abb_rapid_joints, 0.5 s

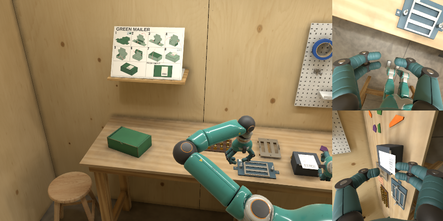R joints 121 67 -78 137 -135 92 98, 545 -117 953, 82 -1 -57, -57 -1 -82, 30, tips 0 -24 130, 12 23 131, -12 23 130. L joints 144 92 -91 119 -74 91 -20, 467 271 987, 19 4 -98, 24 -97 1, 26, tips 0 22 130, 12 -21 131, -12 -21 131. Torso joints 348. Base. Camera -690 385 1863, 86 17 -47, 18 -98 -2
T_ROB_R: MoveAbsJ [121.0,66.8,-77.6,136.6,-135.0,91.9,98.3], vmax, fine, tool0;
T_ROB_R: g_MoveTo 30.3;
T_ROB_R: Set_thumb [0.0,-24.3,129.7];
T_ROB_R: Set_index [11.5,23.5,130.8];
T_ROB_R: Set_middle [-11.5,22.7,130.4];
T_ROB_L: MoveAbsJ [144.2,92.0,-90.9,118.7,-73.6,90.8,-20.1], vmax, fine, tool0;
T_ROB_L: g_MoveTo 26.2;
T_ROB_L: Set_thumb [0.0,22.4,130.1];
T_ROB_L: Set_index [11.5,-20.9,131.0];
T_ROB_L: Set_middle [-11.5,-20.9,130.9];
Set_torso [347.7];
Set_base [0.0,0.0,0.0];

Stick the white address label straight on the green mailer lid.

T_ROB_R: MoveAbsJ [119.7,59.4,-82.8,137.2,-147.1,97.6,105.1], vmax, fine, tool0;
T_ROB_R: g_MoveTo 30.4;
T_ROB_R: Set_index [11.5,23.6,130.7];
T_ROB_R: Set_middle [-11.5,23.6,130.3];
T_ROB_L: MoveAbsJ [144.3,92.0,-90.8,118.6,-73.5,90.9,-20.1], vmax, fine, tool0;
T_ROB_L: g_MoveTo 25.8;
T_ROB_L: Set_thumb [0.0,22.3,130.2];
T_ROB_L: Set_index [11.5,-20.7,131.0];
T_ROB_L: Set_middle [-11.5,-20.8,131.0];
Set_torso [346.7];
Set_base [0.0,0.1,0.0];
